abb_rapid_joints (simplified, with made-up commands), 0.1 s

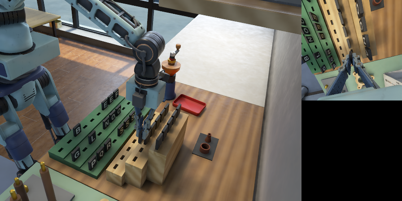R joints 24 55 28 70 -25 62 -84, 641 -95 184, -1 0 -100, 100 0 -1, 8. Torso joints 428. Base. Camera 868 -623 714, -30 76 -58, 91 42 7
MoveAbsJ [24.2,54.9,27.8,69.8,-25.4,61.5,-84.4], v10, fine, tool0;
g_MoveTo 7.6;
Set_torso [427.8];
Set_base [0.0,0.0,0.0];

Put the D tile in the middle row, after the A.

MoveAbsJ [23.8,56.8,27.0,70.6,-26.1,58.7,-84.0], v200, fine, tool0;
g_MoveTo 0.0;
